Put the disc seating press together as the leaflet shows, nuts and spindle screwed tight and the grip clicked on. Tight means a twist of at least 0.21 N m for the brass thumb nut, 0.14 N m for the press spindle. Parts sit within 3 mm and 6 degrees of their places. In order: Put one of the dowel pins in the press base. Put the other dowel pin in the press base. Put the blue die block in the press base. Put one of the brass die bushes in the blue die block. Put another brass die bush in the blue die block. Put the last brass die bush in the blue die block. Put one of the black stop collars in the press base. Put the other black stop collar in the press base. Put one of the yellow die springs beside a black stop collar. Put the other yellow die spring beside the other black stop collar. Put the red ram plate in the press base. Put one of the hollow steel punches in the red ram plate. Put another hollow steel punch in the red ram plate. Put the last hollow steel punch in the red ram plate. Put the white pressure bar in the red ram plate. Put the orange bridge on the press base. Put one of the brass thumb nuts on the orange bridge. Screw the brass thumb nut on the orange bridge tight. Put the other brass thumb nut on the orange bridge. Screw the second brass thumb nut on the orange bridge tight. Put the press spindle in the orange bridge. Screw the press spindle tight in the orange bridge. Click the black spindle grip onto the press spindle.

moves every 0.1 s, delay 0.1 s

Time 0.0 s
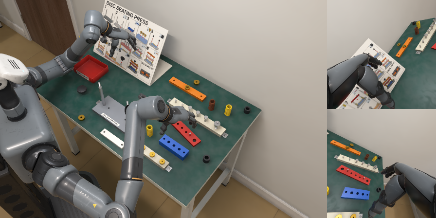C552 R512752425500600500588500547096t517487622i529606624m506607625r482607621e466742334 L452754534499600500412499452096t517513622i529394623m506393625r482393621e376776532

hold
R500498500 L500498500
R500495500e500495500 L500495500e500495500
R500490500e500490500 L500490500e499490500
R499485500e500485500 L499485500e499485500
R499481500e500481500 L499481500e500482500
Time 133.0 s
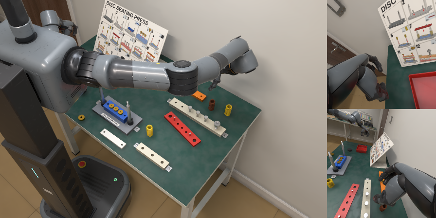C552 R549752479468594487463501593041t516518624i526576625m506575625r487540566e513674413 L379772578499600500482500402019t517478608i526430609m506456575r487460567e293727512

R522509499501518500500e500500502
R522511500501518500500e501502503
R523511501500519499500
R522514500500519499500
R521515500500518500500
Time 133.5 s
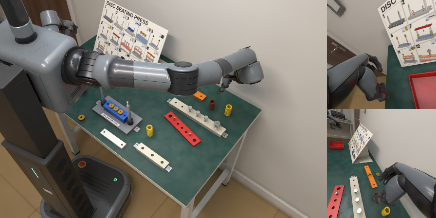C552 R561757480466594499498500600041t516518624i526576625m506575625r487540566e514676414 L379772578499600500482500402019t517478608i526430609m506456575r487460567e293727512

R520517500500518500500
R520518500500519499500
R519521500500519499500
R517523500500518499500e501514498
R514525500500517500500e499516497
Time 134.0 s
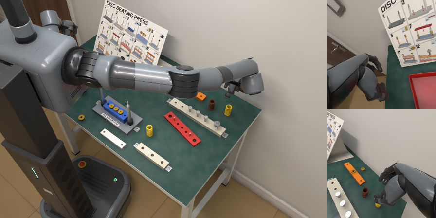C552 R571766480468594510529500596041t516518624i526576625m506575625r487540566e515680415 L379772578499600500482500402019t517478608i526430609m506456575r487460567e293727512

R511525500500515500500e499516498
R508525501500512499500e499516498
R505526501500507499500e499521500
R503522501500503499500
R501516500
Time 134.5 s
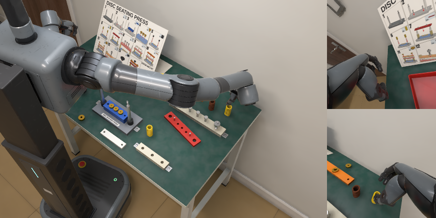C552 R577781481471594517552500586041t516518624i526576625m506575625r487540566e514692415 L379772578499600500482500402019t517478608i526430609m506456575r487460567e293727512

R500509500
R500504500
R500501500
hold
hold
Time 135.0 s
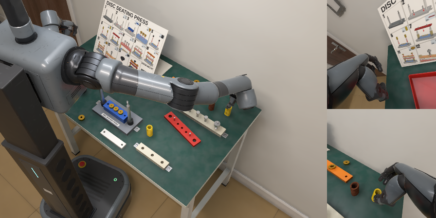C552 R578785481472594517552500585041t516518624i526576625m506575625r487540566e514694415 L379772578499600500482500402019t517478608i526430609m506456575r487460567e293727512

R499511500501500500500
R498522499e497521503
R498526499e497525505
R500524499500501500500e497523507
R501517500
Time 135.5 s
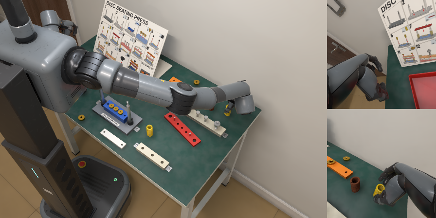C552 R577794481471594518552499585041t516518624i526576625m506575625r487540566e513701417 L379772578499600500482500402019t517478608i526430609m506456575r487460567e293727512

R500509500
R500503500500500500500
R500501500
hold
hold
hold
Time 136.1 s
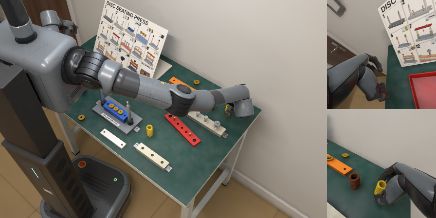C552 R577798481471594518553500585041t516518624i526576625m506575625r487540566e513706419 L379772578499600500482500402019t517478608i526430609m506456575r487460567e293727512

Rt500506500i499493500m500495500
hold
Rt500506500i499493500m500494500
Rt500505500i499492500m500494500
Rt500505500i499492500m500494500
Rt500505499i499492499m500494499
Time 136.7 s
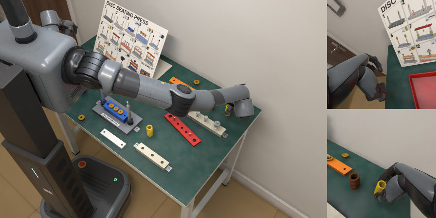C552 R577798481471594518553500585026t516525624i525567625m506568625r487540566e513706419 L379772578499600500482500402019t517478608i526430609m506456575r487460567e293727512

Rt500500499i500498499m500494500
Rt501506498i500495498m500498499
Rt502512497i499493498m500498498r500501498
Rt502514497m500498498r500500497
Rt501512498r500500497
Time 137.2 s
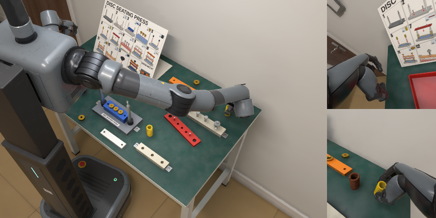C552 R577798480471594518553500585021t516526623i525563625m506564624r487540565e513706419 L379772578499600500482500402019t517478608i526430609m506456575r487460567e293727512

Ri499492498r500500497
Rm500496499r500500497
hold
Rr500500497
hold
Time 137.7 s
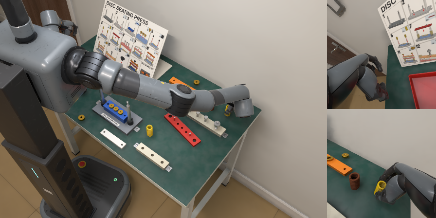C552 R577798481471594518553500585021t516526624i525563625m506564624r487540560e513706419 L379772578499600500482500402019t517478608i526430609m506456575r487460567e293727512

hold
Rr500501498
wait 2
R500494499r500501499
R500487499
R500477500
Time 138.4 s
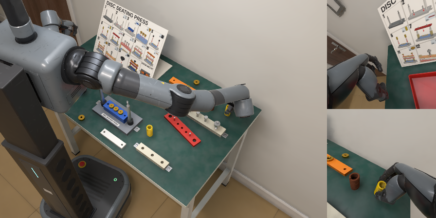C552 R577796480471594518553500585021t516526624i525563625m506564624r487542557e513704418 L379772578499600500482500402019t517478608i526430609m506456575r487460567e293727512

R499470500
R499464500t502513497r500501499
R500462500i499491497m500495498
R500463500t502515496
R500467499
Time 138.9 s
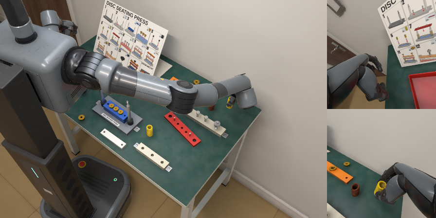C552 R577781481472594518553499585021t516526624i525563625m506564624r486543556e513693412 L379772578499600500482500402019t517478608i526430609m506456575r487460567e293727512

R500476500
R500485500
R500493500
R500496500e502495502
hold
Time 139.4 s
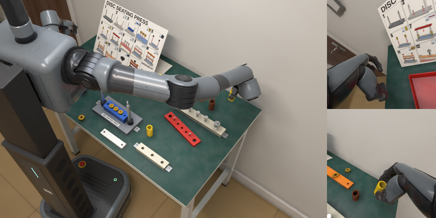C552 R577769480472594518553499585020t516527624i525563625m506563624r486543556e513684409 L379772578499600500482500402019t517478608i526430609m506456575r487460567e293727512

hold
hold
R500499500 B497500497
B487500488
B473501475
